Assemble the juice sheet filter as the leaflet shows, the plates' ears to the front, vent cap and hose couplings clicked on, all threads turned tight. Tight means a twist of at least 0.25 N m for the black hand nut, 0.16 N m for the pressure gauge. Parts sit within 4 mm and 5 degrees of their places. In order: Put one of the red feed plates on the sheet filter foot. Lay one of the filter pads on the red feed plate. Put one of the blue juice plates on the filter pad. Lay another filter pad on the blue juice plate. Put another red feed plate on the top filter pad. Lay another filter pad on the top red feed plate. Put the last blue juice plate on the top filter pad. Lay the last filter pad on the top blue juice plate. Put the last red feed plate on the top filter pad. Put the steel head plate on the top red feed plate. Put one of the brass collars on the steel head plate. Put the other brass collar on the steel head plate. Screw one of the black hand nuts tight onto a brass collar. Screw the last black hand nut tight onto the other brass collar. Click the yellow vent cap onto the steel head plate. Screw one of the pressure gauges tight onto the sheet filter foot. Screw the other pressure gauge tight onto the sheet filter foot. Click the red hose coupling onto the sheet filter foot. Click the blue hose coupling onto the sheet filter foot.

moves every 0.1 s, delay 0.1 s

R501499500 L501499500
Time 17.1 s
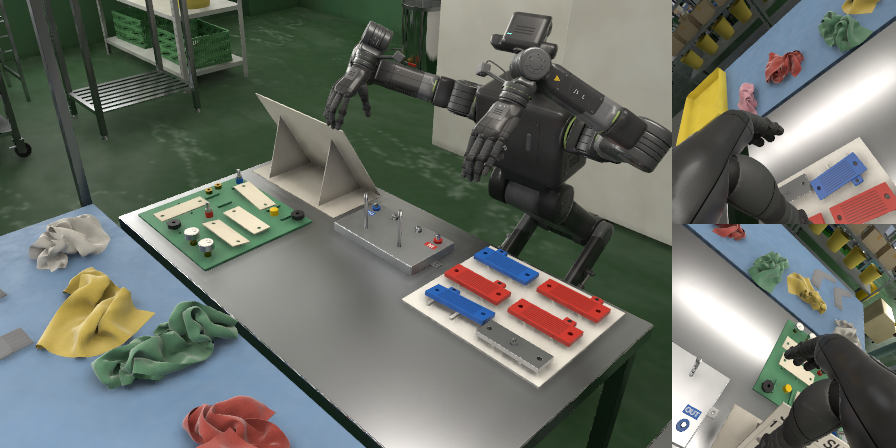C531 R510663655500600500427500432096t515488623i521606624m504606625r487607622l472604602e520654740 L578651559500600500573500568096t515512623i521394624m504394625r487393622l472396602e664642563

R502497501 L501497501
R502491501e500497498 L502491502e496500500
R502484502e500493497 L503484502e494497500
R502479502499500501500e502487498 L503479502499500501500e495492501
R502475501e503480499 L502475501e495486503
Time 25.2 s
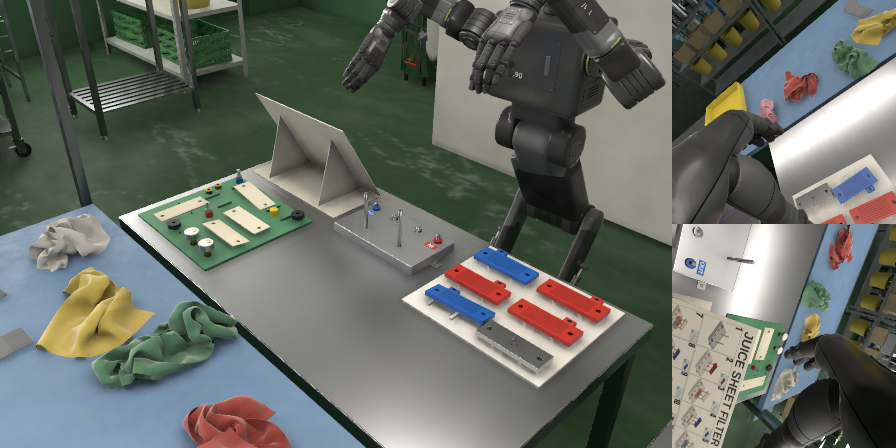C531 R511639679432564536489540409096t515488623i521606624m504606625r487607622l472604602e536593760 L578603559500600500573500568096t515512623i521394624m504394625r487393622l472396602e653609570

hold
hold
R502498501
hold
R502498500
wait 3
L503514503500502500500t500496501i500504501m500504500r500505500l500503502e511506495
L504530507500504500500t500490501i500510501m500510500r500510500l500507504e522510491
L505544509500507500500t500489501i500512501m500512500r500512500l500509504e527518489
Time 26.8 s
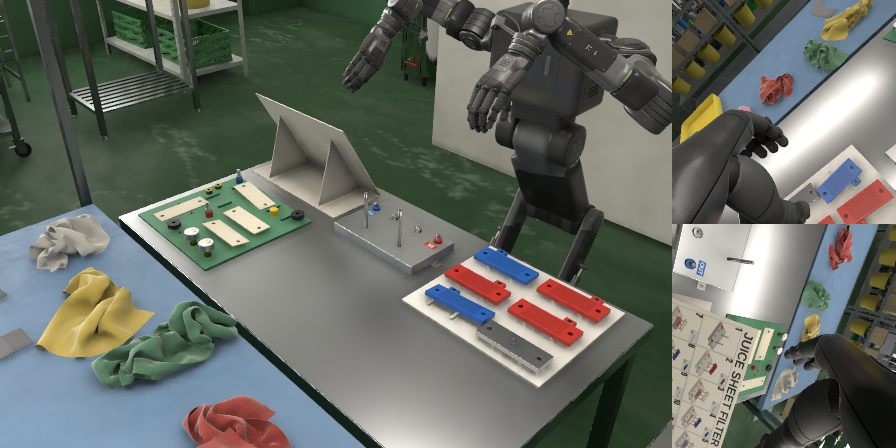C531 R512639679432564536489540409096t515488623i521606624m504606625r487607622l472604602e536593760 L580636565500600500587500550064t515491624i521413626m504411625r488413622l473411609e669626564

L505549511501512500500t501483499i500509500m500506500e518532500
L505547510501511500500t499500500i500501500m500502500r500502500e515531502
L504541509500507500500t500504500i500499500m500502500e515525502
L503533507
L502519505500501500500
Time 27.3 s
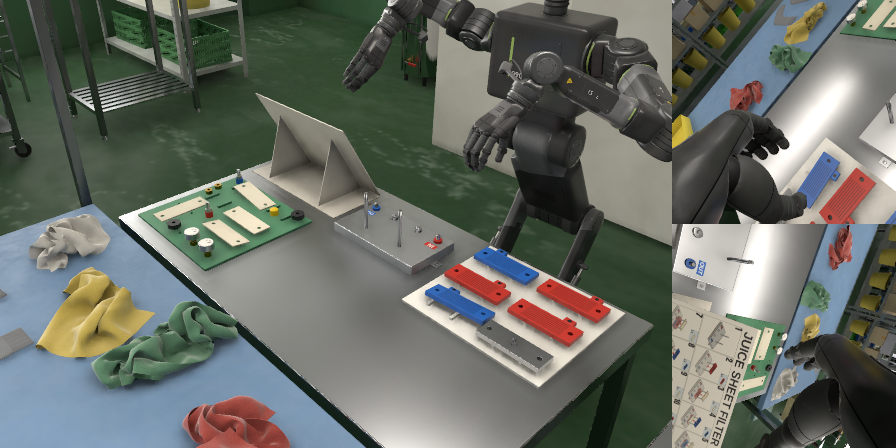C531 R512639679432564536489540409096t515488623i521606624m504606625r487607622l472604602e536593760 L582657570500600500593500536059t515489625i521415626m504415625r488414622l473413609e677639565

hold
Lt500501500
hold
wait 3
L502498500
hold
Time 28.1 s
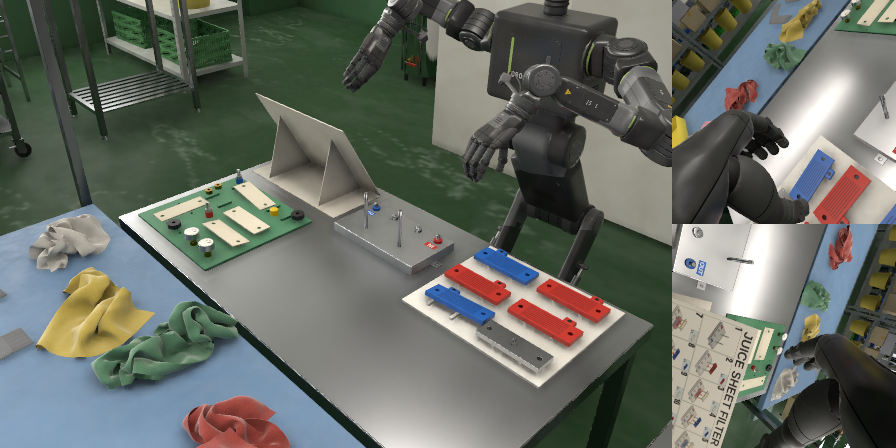C531 R512639679432564536489540409096t515488623i521606624m504606625r487607622l472604602e536593760 L582660570500600500593500536061t515491624i521415626m504415625r488414622l473413609e677640565

hold
hold
L501499501 B501498503
B505490512
B511480526
B517470539
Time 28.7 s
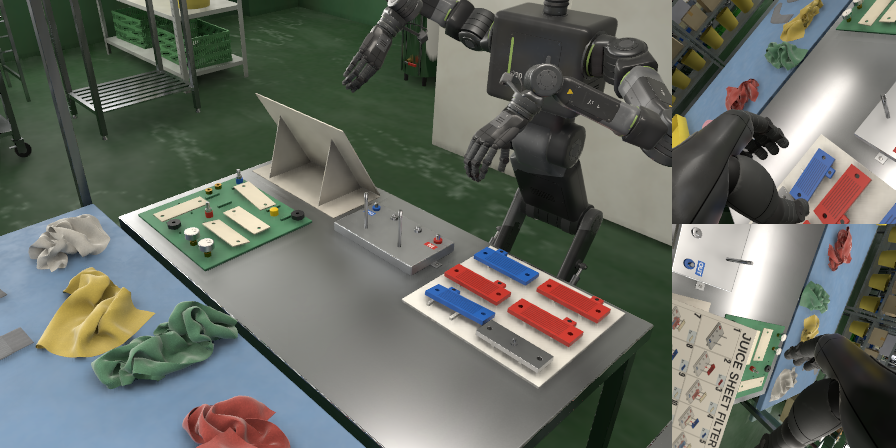C531 R511638676430563534491540409096t515488623i521606624m504606625r487607622l472604602e529593757 L584660570500600500592500538061t515491624i521415626m504415625r488414622l473413609e677640568

B522462550
B527455559
R498501499500500499500 B531450567
R500500498 B533447572
B533445574
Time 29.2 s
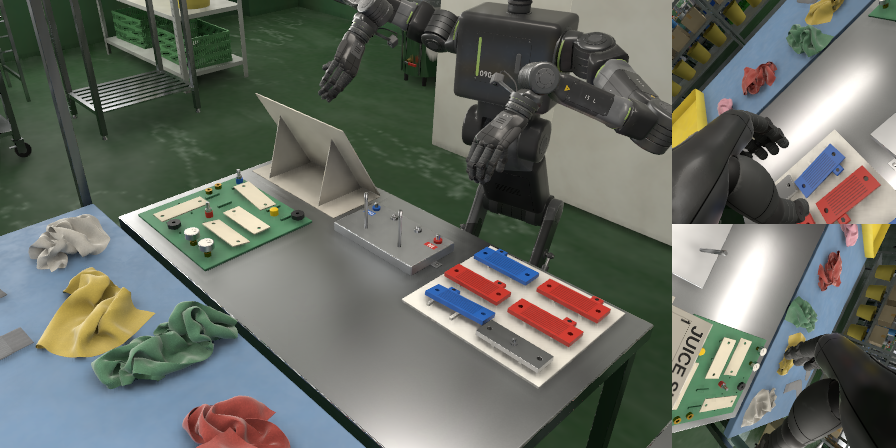C531 R486639651425564516514539409096t515488623i521606624m504606625r487607622l472604602e488593735 L583659566500600500580500560061t515491624i521415626m504415625r488414622l473413609e676640585

B534445574
B532448569
B529452564
B525458556
B521465547
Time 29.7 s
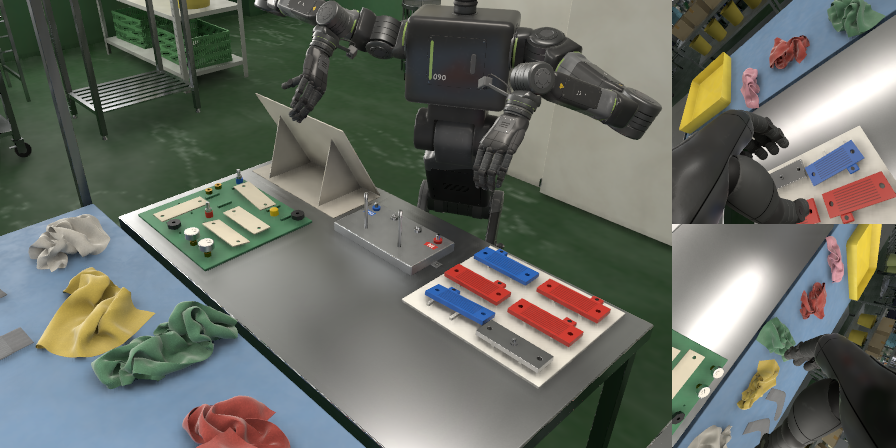C531 R469639621423564498535539415096t515488623i521606624m504606625r487607622l472604602e450593700 L584660561501600500564499577061t515491624i521415626m504415625r488414622l473413609e670640603

B515474535
B509483523
hold
hold
hold
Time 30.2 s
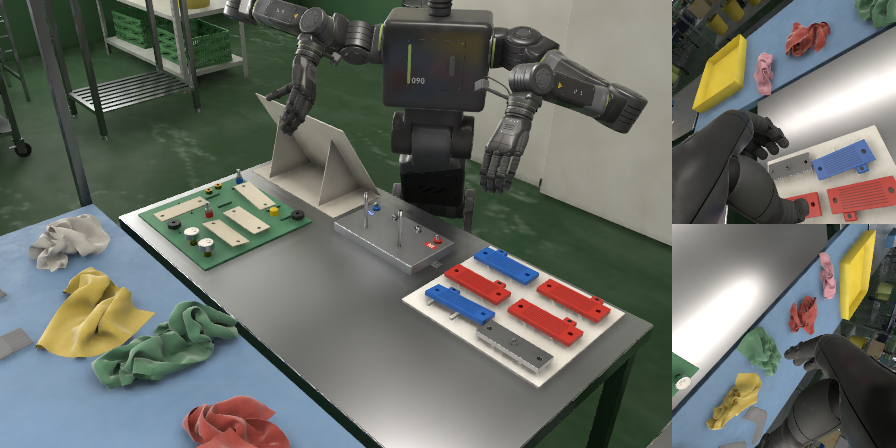C531 R466639608424564491543539419096t515488623i521606624m504606625r487607622l472604602e441593689 L586660559500600500556500583061t515491624i521415626m504415625r488414622l473413609e668640608

hold
hold
hold
hold
hold
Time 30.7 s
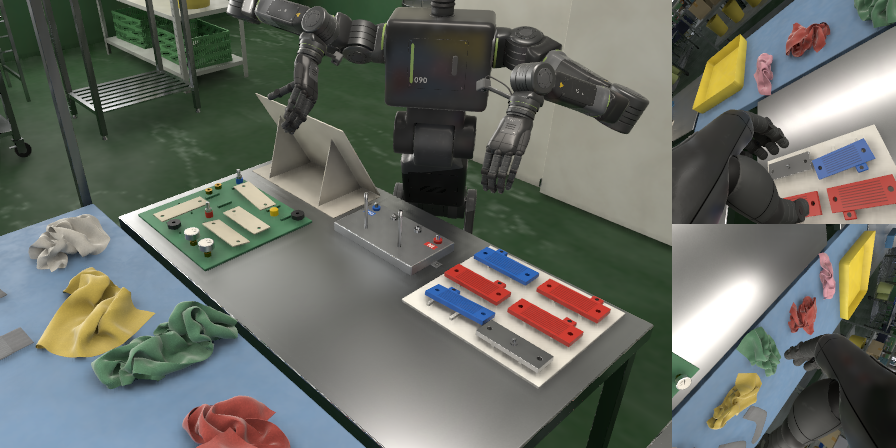C531 R466639608424564491543539419096t515488623i521606624m504606625r487607622l472604602e441593689 L586660559500600500557500582061t515491624i521415626m504415625r488414622l473413609e667640608

hold
L500516504500501500500
L498534506500503500500
L496548507500505500500
L496553507500507500500
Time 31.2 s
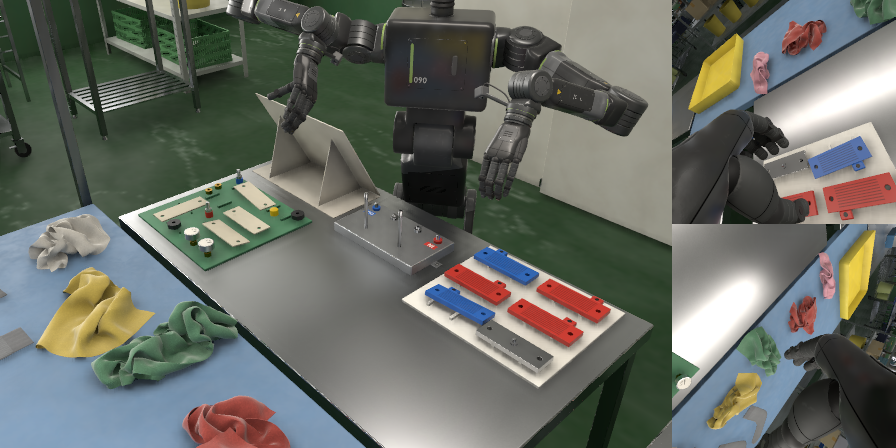C531 R466639608424564491543539419096t515488623i521606624m504606625r487607622l472604602e441593689 L585671561500600500560499580061t515491624i521415626m504415625r488414622l473413609e668645610

L496556508500508500500
L497556508500509501500
L497555508499509501500
L497555507499508500500e501518510
L497553506500507500500
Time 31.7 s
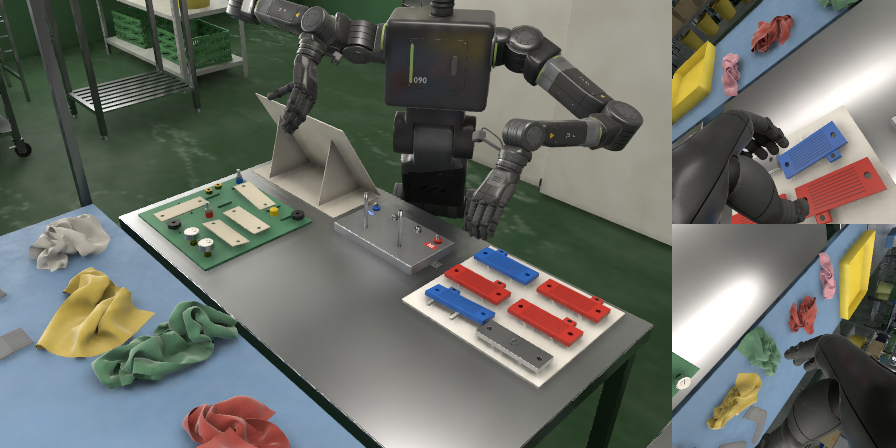C531 R466639608424564491543539419096t515488623i521606624m504606625r487607622l472604602e441593689 L583698564500600500570500571061t515491624i521415626m504415625r488414622l473413609e670657616

L497547505500507501500
L498537504
L499528503
L500515502
L501505501
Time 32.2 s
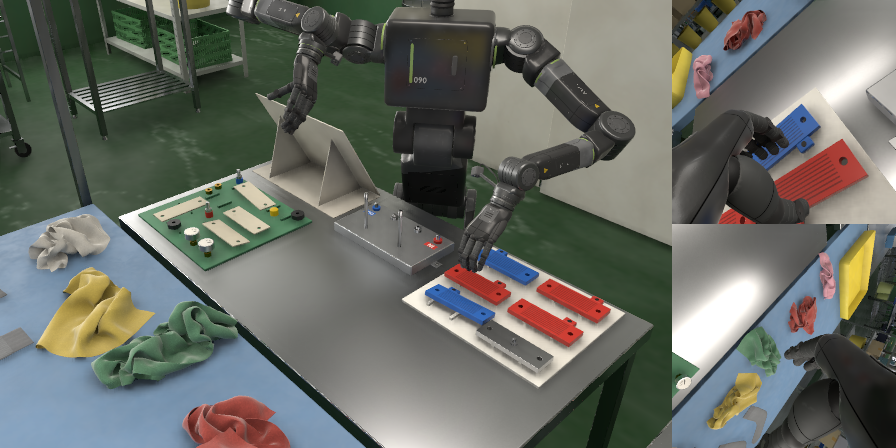C531 R466639608424564491543539419096t515488623i521606624m504606625r487607622l472604602e441593689 L581719566500600500575500566061t515491624i521415626m504415625r488414622l473413609e668663619

hold
hold
hold
L501509500
L501520500
L500527501
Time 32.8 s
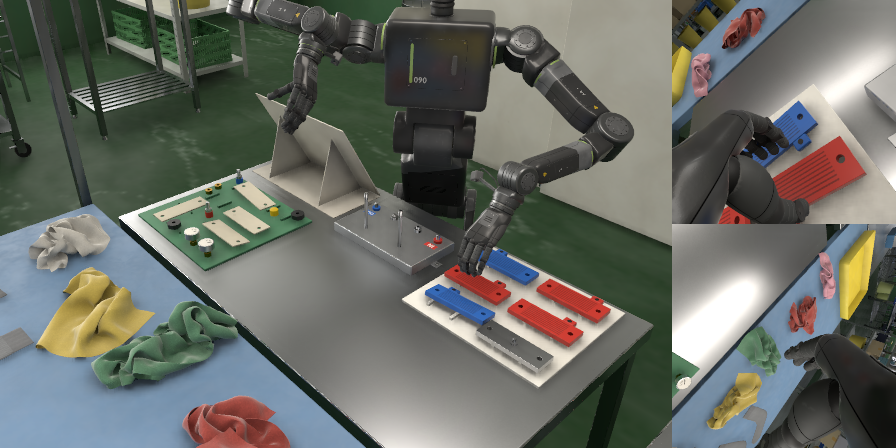C531 R466639608424564491543539419096t515488623i521606624m504606625r487607622l472604602e441593689 L582722565500600500575500566061t515491624i521415626m504415625r488414622l473413609e668665620

L500525500
L500520501
L500514501
L500507501
hold
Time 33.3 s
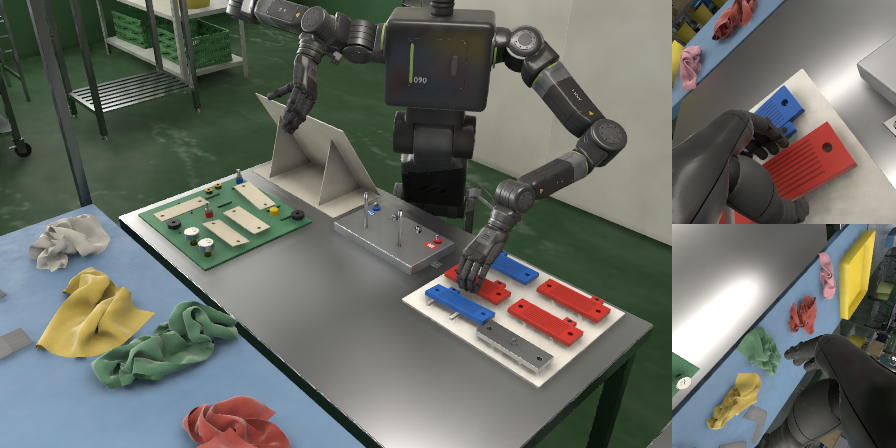C531 R466639608424564491543539419096t515488623i521606624m504606625r487607622l472604602e441593689 L581732565500600500575500566061t515491624i521415626m504415625r488414622l473413609e666669621

hold
Lt500497500i500502500m500503500r500503500l500504500
L501499500t500492500i500508500m500508500r500508500l500509500
Lt500488500i500511500m500512500r500512500l500513500
Lt500489500i500512500m500505500r500512500l500511500
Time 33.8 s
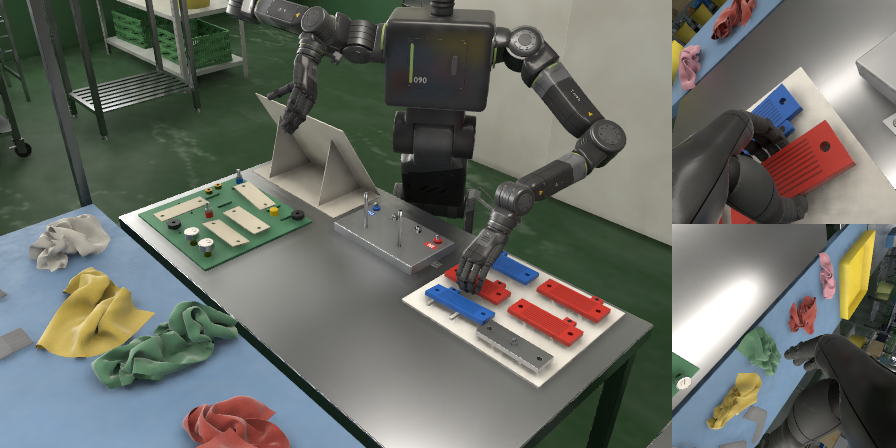C531 R466639608424564491543539419096t515488623i521606624m504606625r487607622l472604602e441593689 L582733565500600500575500566052t515488625i521421626m504421626r488421622l473422609e666669621

Lt500491499i500502499m500500499r500501500l500501500
Lt501472495i500508498m500503498r500502499
Lt503457487i499517496m500508497r500505499
Lt503456485i499522495m500512497r501506499
Lt502456485i500526494m501515497l500501500
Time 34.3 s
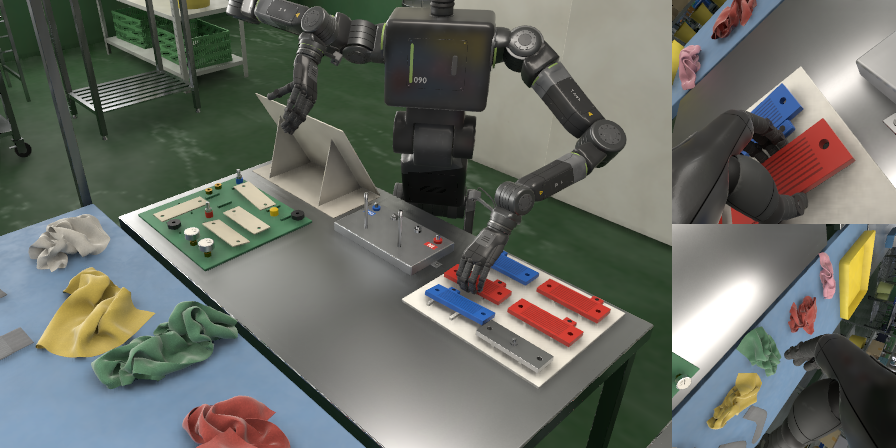C531 R466639608424564491543539419096t515488623i521606624m504606625r487607622l472604602e441593689 L582733565500600500575500566050t517484624i520420625m504420625r487421622l472423609e666669621

Ll500502500
L500498501
L500492501t501457485
L501484500
L501476500
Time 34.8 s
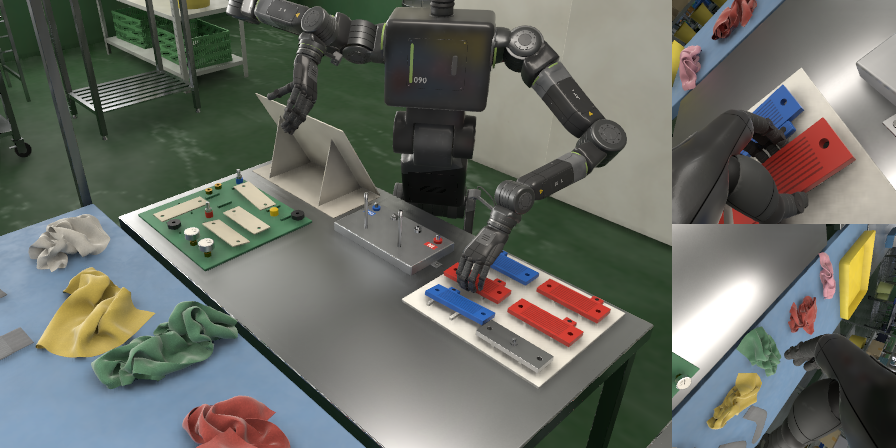C531 R466639608424564491543539419096t515488623i521606624m504606625r487607622l472604602e441593689 L582730565500600500575500566050t517485625i521420625m504420625r488421622l472425609e666668621

L500472501
L500473501
L501478501e504489495
L501487500t500457485
L500494500
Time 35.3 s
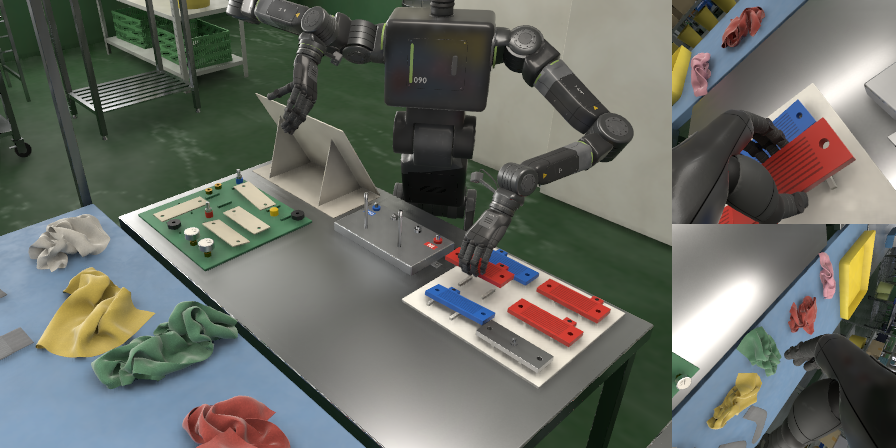C531 R466639608424564491543539419096t515488623i521606624m504606625r487607622l472604602e441593689 L582719565500600500575500566050t517485625i521420625m504420625r488421622l472425609e669663619

hold
hold
L496484507
L492469514500501500500
L485461523
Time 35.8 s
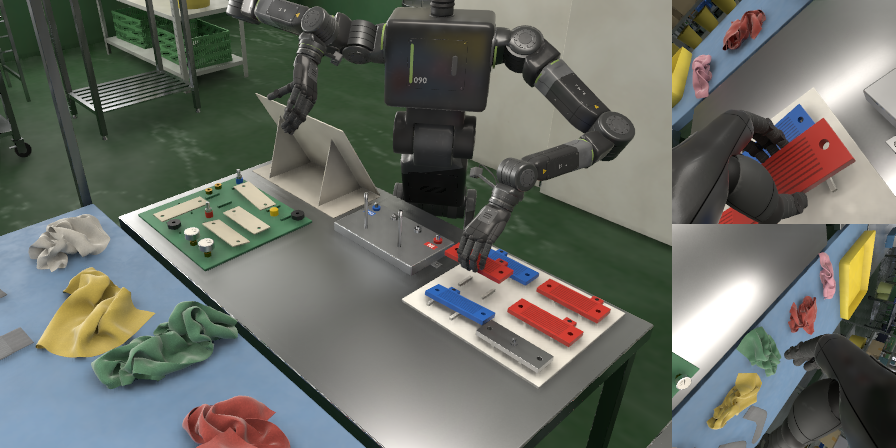C531 R466639608424564491543539419096t515488623i521606624m504606625r487607622l472604602e441593689 L579711569500600500576500565050t516485625i521420625m504420625r488421622l472425609e669661618

L480463532500501499500
L475466537
L473469540500501500500
L470474541
L469478542500501500500
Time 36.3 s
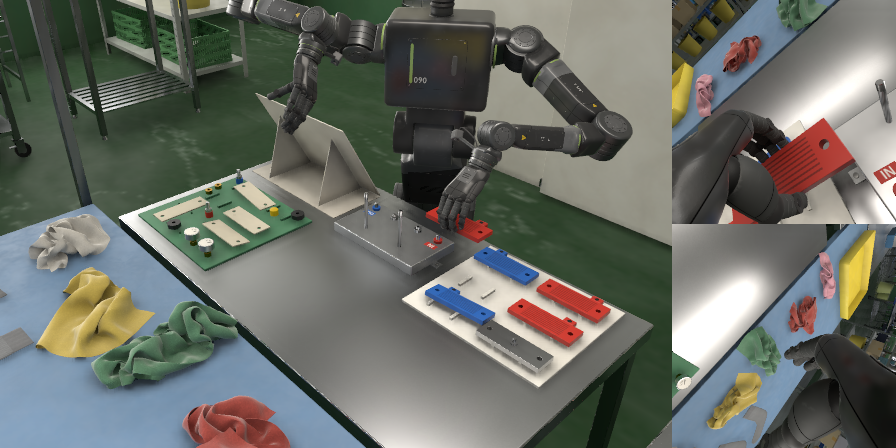C531 R466639608424564491543539419096t515488623i521606624m504606625r487607622l472604602e441593689 L567697586500600500576500565050t516485625i521420625m504420625r488421622l472425609e663661614

L467482543
L466485541500502500500e462505485
L462487539
L459491536
L455496531t500457485
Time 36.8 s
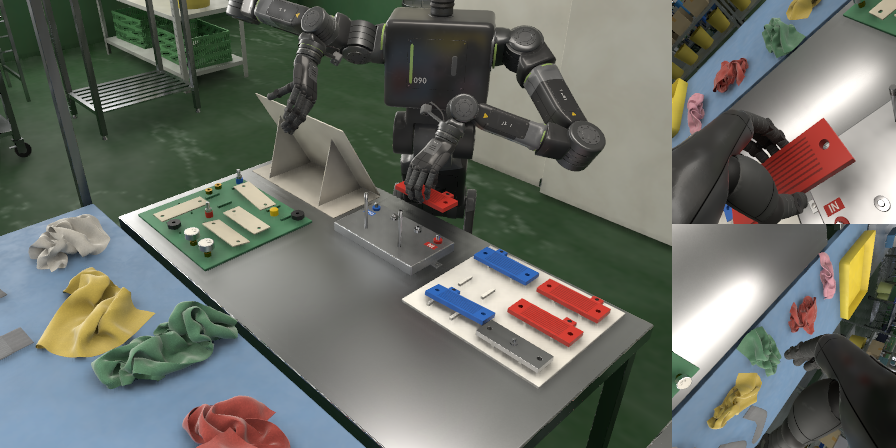C531 R466639608424564491543539419096t515488623i521606624m504606625r487607622l472604602e441593689 L546690608500600500578500563050t516485625i521420625m504420625r488421622l472425609e642665607

L453501526
L457509522
L465516517
L478521511
L489520506e492507506
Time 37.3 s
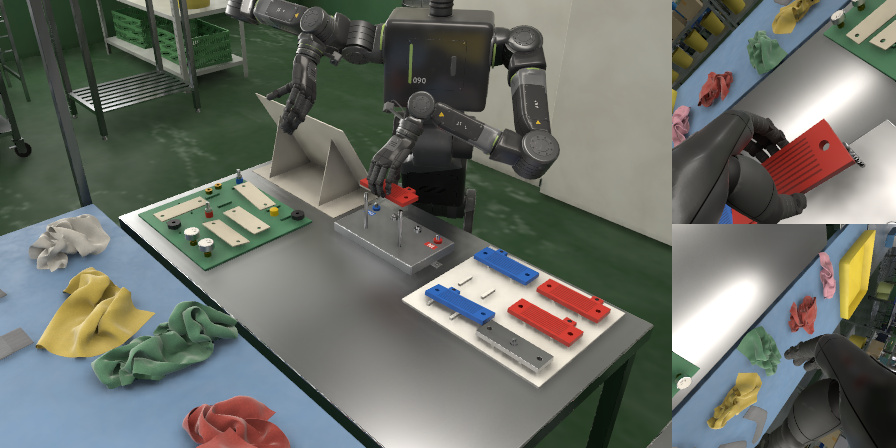C531 R466639608424564491543539419096t515488623i521606624m504606625r487607622l472604602e441593689 L528696616500600500578500563050t515485624i522420625m504420625r488420622l472425609e620671609

L497513503
L500504501
hold
hold
hold
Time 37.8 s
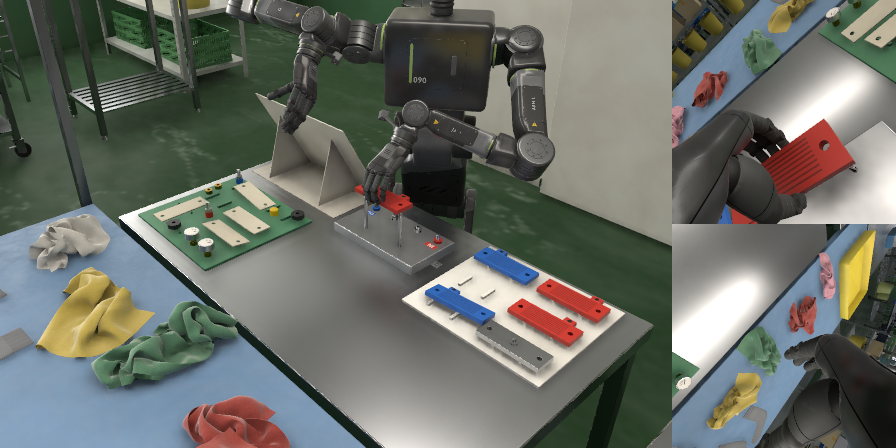C531 R466639608424564491543539419096t515488623i521606624m504606625r487607622l472604602e441593689 L527700617500600500578500563050t515485624i522420625m504420625r488420622l472425609e620672610

L501499500500499500500
L501501500499498500500
L501503501498498500500
L501504501
L501504501
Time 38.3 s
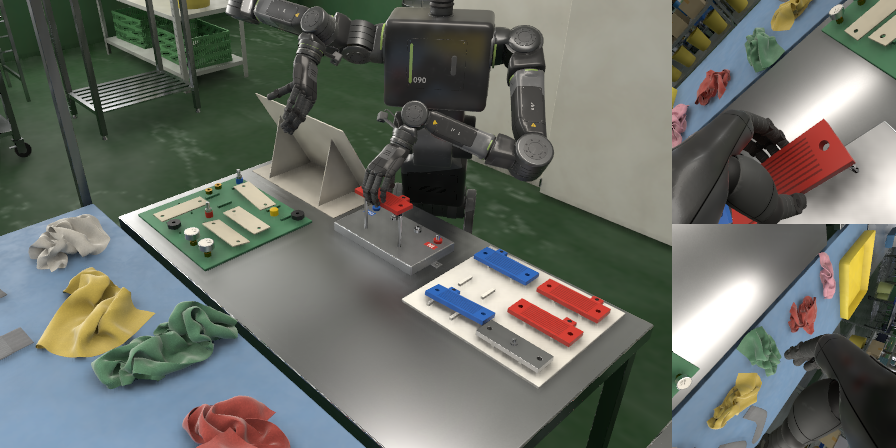C531 R466639608424564491543539419096t515488623i521606624m504606625r487607622l472604602e441593689 L527701617500600498576501565050t515485624i522420625m504420625r488420622l472425609e619672610

L501504500
L502504500
L501505501
L501503501
hold
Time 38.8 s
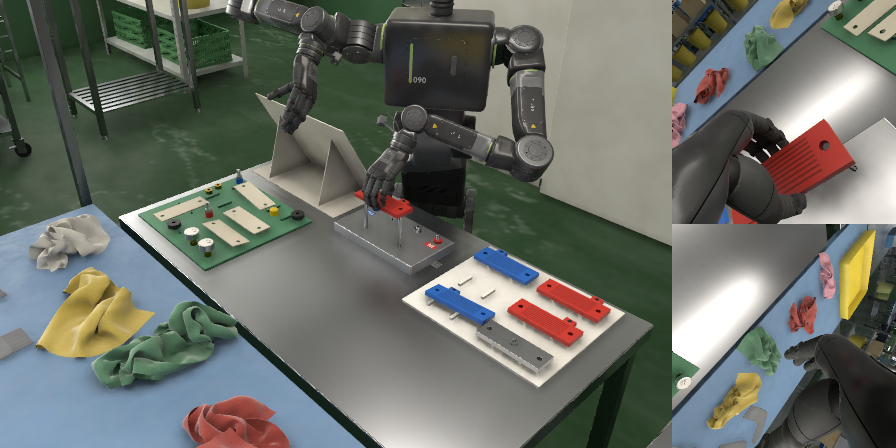C531 R466639608424564491543539419096t515488623i521606624m504606625r487607622l472604602e441593689 L527704617500600498576501565050t515485624i522421625m504420625r488420622l472425609e620674611

L501499500
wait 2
L501511500
L501524500t503456485i499525495
L501535500
L501538501e506512510
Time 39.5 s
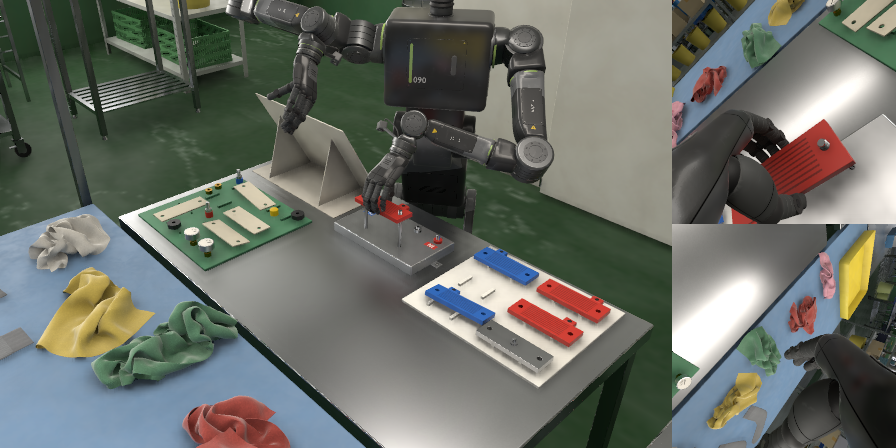C531 R466639608424564491543539419096t515488623i521606624m504606625r487607622l472604602e441593689 L527712617500600498576501565050t515485625i521421625m504420625r488420622l472425609e622677614

L501537501e505511509
L502534500e504510509
L502527500e503509508
L501518500e501506506
L501509501e500503503
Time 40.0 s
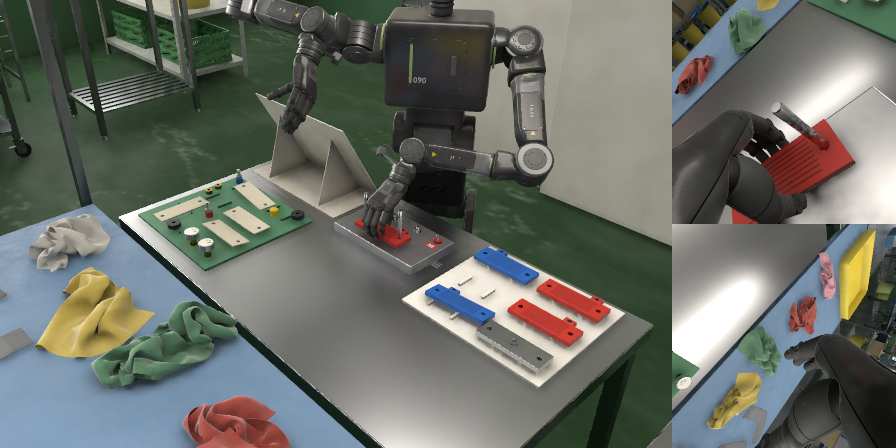C531 R466639608424564491543539419096t515488623i521606624m504606625r487607622l472604602e441593689 L527729617500600498576501565050t515485625i521421625m504420625r488420622l472425609e624682618

Lt504456484r500506499
hold
hold
Rm500499500
Ri498500500m500485500r500492501l500499501
Ri496500500m500453485r500462496l502480507
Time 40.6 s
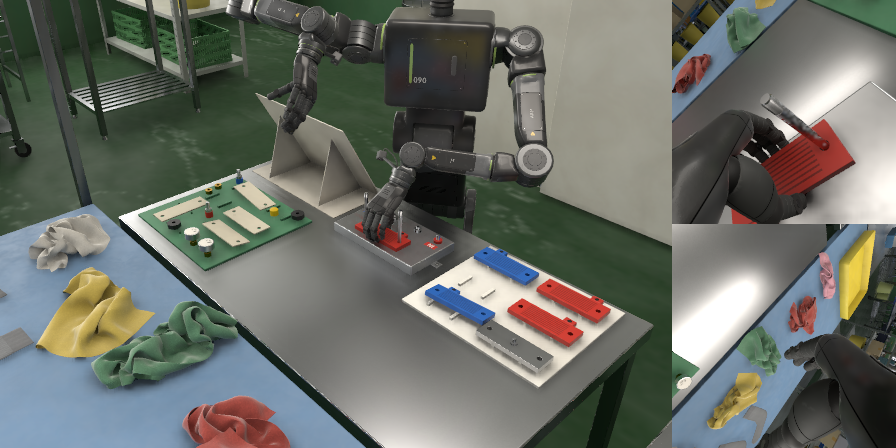C531 R466639609424564491543539419096t515488623i520606624m504596625r487601622l472603603e441593689 L527729617500600498576501564050t515485624i521421625m504420625r488420622l472425609e624682618

Ri495500500m501445465r502437471l505448498
Rm502459453r502447450l507438471
Ri498500500m502483465r502475452l505460452
Rr501496474l502487464
Rl500500483
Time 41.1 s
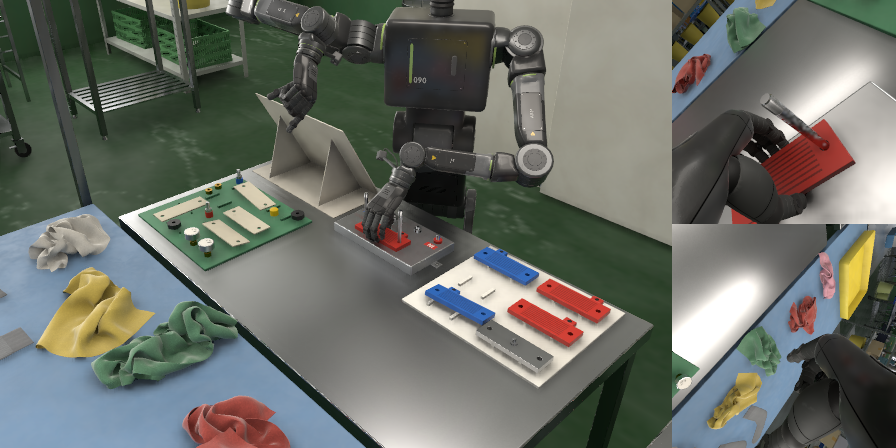C531 R466639609424564491543539418072t515488623i516605624m506544576r490540569l479538565e441593689 L527729617500600498576501564050t515485624i521421625m504420625r488420622l472425609e624682618

Rr500500498
Rr500500498l500501497 L501499500
hold
hold
hold
Rl501500500
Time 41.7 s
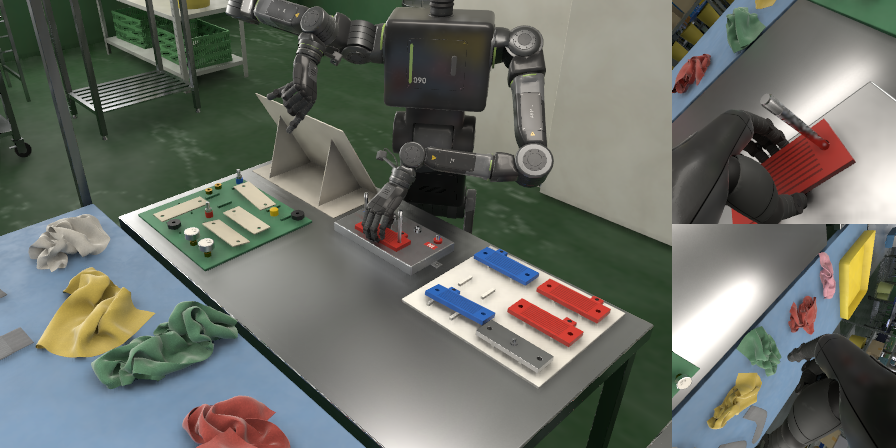C531 R466639609424564491543539419072t515488623i515606624m506543575r490540566l479539560e441593689 L527729617500600498576501565050t516485624i521421625m504420625r488420622l472425609e624682618

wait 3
R495514494500494497500t500503501i500497501 Lt501468492i499518497m500510498r500504499
R488530487501488494500t500509502i500492502e487533510 Lt500490499i500505500m500503500r500501500
R481543483502481490500t500511501i500489501 Lt500501500i500499500m500499500r500499500l500499500
R478547483503475487500t500512500i500487499 Lt500501500i500499500m500499500r500499500l500498500
R477549486505472486500t500509497i500489493 Lt500501500i500498500m500498500r500498500l500497500
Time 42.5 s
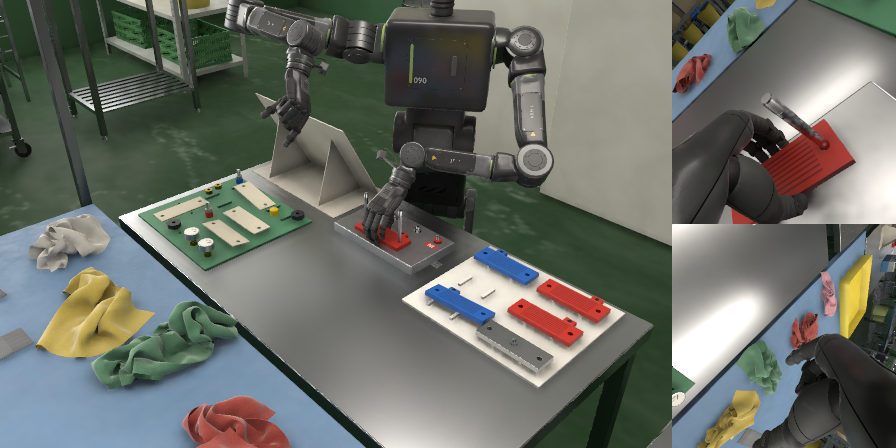C531 R461652603434572479562536430056t515498625i515595626m506543575r490540566l479539560e436607695 L527728617500600498576501565053t516487624i521419626m504419626r487419622l472424609e624682618

R477550489506471486500t500508493i500495496 Lt500501500i500498500m500498500r500497500l500497500
R476551496507471487500i500497495 Lt500506500i500494500m500494500r500494500l500492500
R475550504508472488500t500504500i500497500m500500499 Lt500511500i500491500m500491500r500491500l501491500
R476546518509472489500t500510500i500488496m500500497r500501498l500500498 Li500494500m500494500r500494500
R479540531511471490500t500500498i499500498m500500499r500501500l500500499 Lt500504500i500499500m500499500r500499500
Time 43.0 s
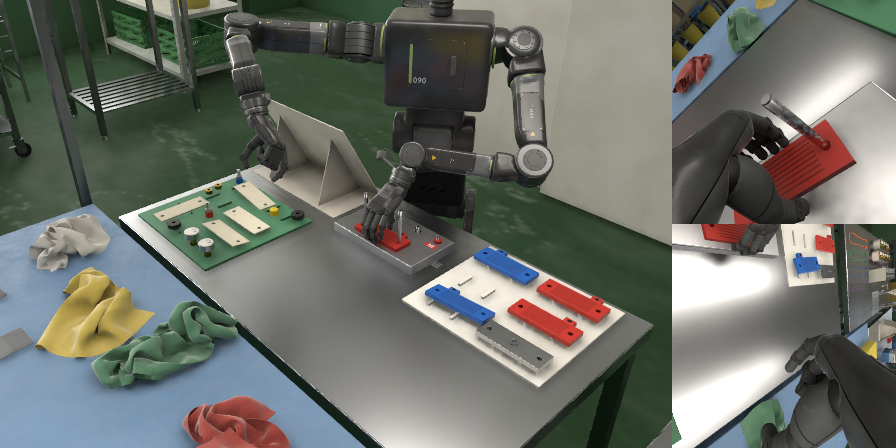C531 R448682602471589465595522479037t515510621i515582619m506543574r490540565l479539559e434617695 L527729617500600498576501565072t515497625i521410626m504410626r487410622l473413609e624682618

R481535540512471492500t499498497m500500501r500500501l500500501 Lt500498500i500502500
R483531544513471493500l500500501 L501497501l499497500
R483528546514471495500t500498499 L501484501t500497500m500501499
R483527547515471497500 L501467500
R484527547516471499500 L501453500
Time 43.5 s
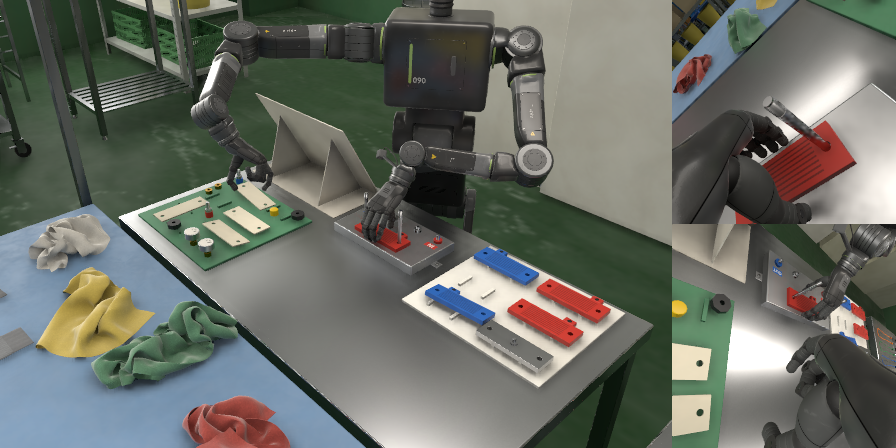C531 R439699624497598479594509532041t515509617i515585617m506543574r490540566l478539560e434622692 L527722617500600498576501565068t516495625i521412626m504412625r487412622l472410609e623680616

R485528545516471500500 L501446500e489481484
R488531539514475501500 L501443501e486478483
R491534531511480502500e502516488 L503443500t499502500i500498500m500498501r500498500l500498499e486477484
R495532520506489503500 L511453496501499499500e497481487
R497527511503496502500 L523466491m500498500e512485489
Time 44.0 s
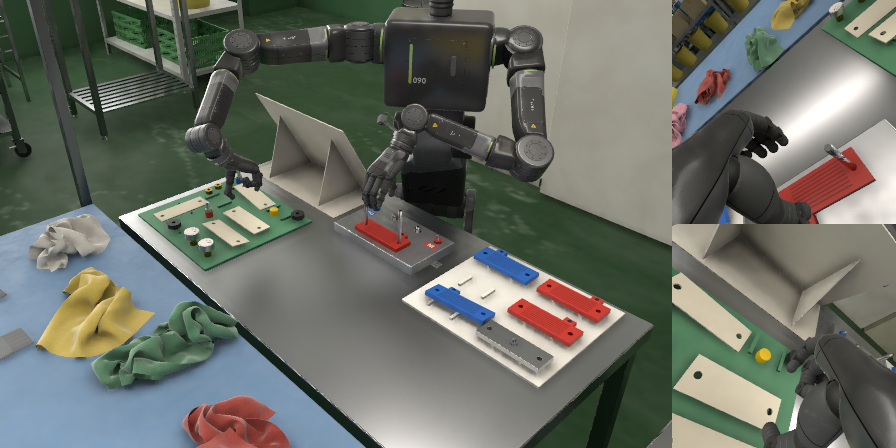C531 R433714642501600499576500565041t515508617i515585617m506543574r490540566l478539560e435628686 L527697616500600498576501565069t515495625i521411626m504411625r487411622l472410609e620670609

R500515505 L537484485e534491493
L548500480
L553508478
L553511478
L552511479501500500500
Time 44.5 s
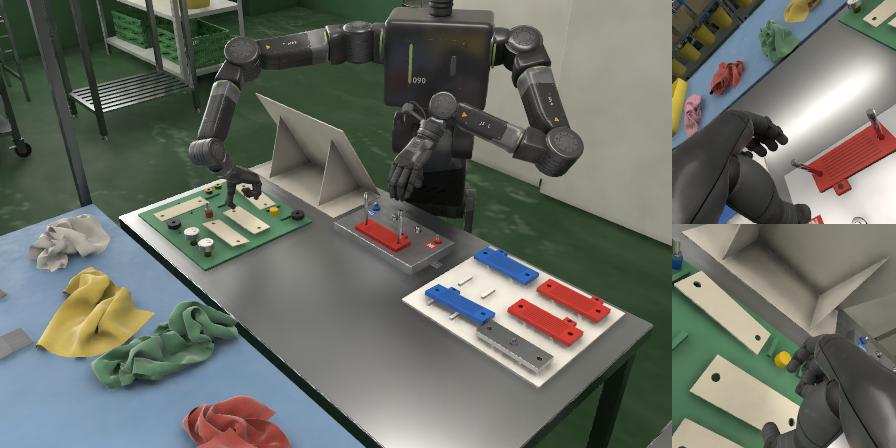C531 R433720644500600500575500566041t515508617i515585617m506543574r490540566l478539560e436630684 L548693607500600499576501565071t515496625i521410626m504410625r487410622l473412609e645667609

L552512478
R500499500 L552513478e559484521
L552513478e555481524
L552514479e550479526
L551515478
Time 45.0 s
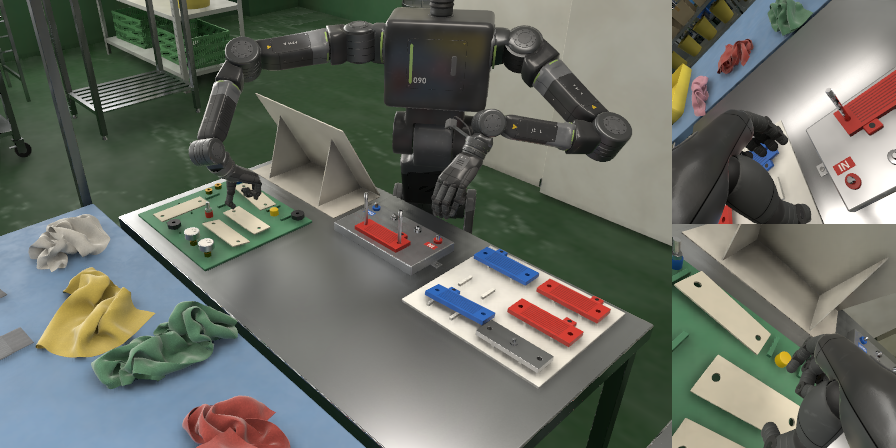C531 R433720644500600500575500566041t515508617i515585617m506543574r490540566l478539560e436630684 L575700596501600499576500565071t515496625i521410626m504410625r487410622l473412609e674659621

L551518478
L549521479501500501500
L544524482
L537525485500499500500
L526525489
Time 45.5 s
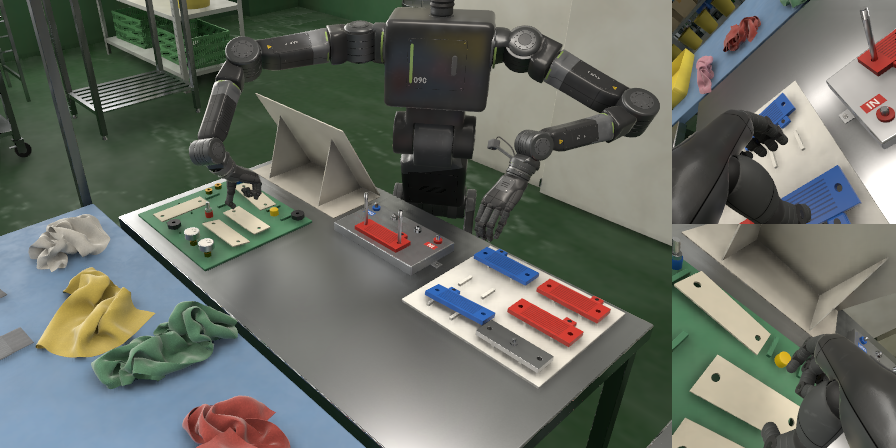C531 R433720644500600500575500566041t515508617i515585617m506543574r490540566l478539560e436630684 L599711586500600500576500565072t515496625i521410626m504410625r487410622l473412609e689651633

L515523494
L507514498
L502505500
hold
hold
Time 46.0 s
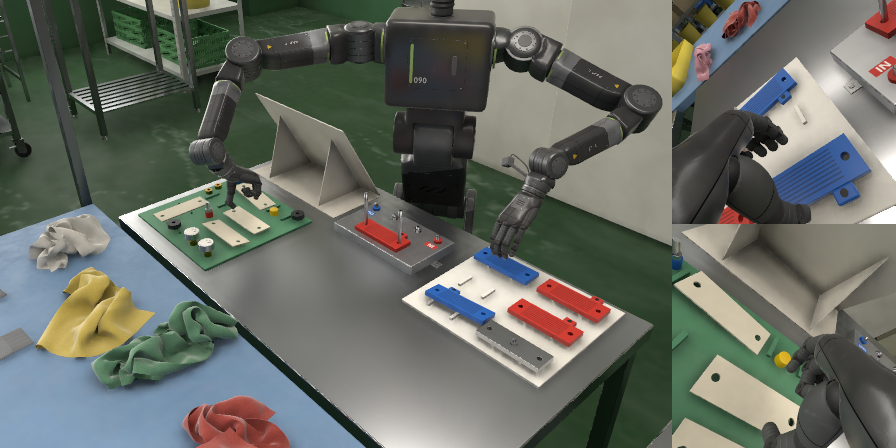C531 R433720644500600500575500566041t515508617i515585617m506543574r490540566l478539560e436630684 L604719583500600500575500566072t515496625i521410626m504410625r487410622l473412609e690651635

hold
R501511501
R500524501
R500530501
R500528500
R501522500
